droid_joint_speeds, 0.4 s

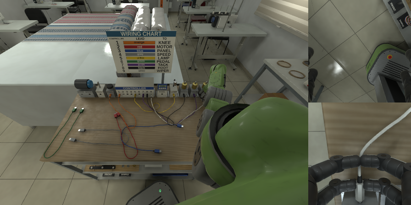R joints 54 55 12 20 143 110 29, 429 -684 28, -5 3 -100, 48 88 0, 0, tips 18 -5 130, 18 7 130, -18 11 129, -18 -11 129. L joints 54 -20 59 74 60 -149 119, 299 499 26, 0 0 -100, 38 -93 0, 126, tips 18 74 147, 18 -74 147, -18 -74 147, -18 74 147. Torso joints 722. Base. Head -30 50. Camera 99 -40 715, 56 -32 -76, -50 -87 0

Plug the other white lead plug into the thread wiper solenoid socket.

[-0.02, 0.53, -0.56, -0.16, 0.13, -0.26, 0.15, 1.00, 0.000, 0.000, 0.000, 0.000, 0.000, 0.000, 0.000, 0.000, 0.000, 0.000, 0.000, 0.000, -0.01, -0.02, 0.09, -0.04, 0.05, -0.07, 0.07, 0.00, 0.000, 0.000, 0.000, 0.000, 0.000, 0.000, 0.000, 0.000, 0.000, 0.000, 0.000, 0.000, -0.018, -0.001, 0.000, -0.002, 0.00, 0.00]
